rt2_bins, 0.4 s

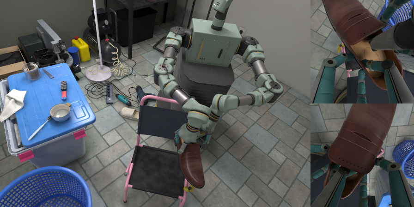R 647 -151 613, 2 -5 -100, 19 -98 5, 27, tips 0 3 141, 25 19 148, -24 19 147. L 604 -96 599, 34 -36 -87, 21 -87 45, 31, tips 0 6 139, 26 -16 147, -28 -19 147. Camera 1142 -343 1418, -68 4 -73, -6 99 11

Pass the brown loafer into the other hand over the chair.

0 128 128 128 128 128 128 213 128 128 128 128 128 128 128 128 128 128 128 128 128 128 128 229 128 126 127 128 132 127 131 136 126
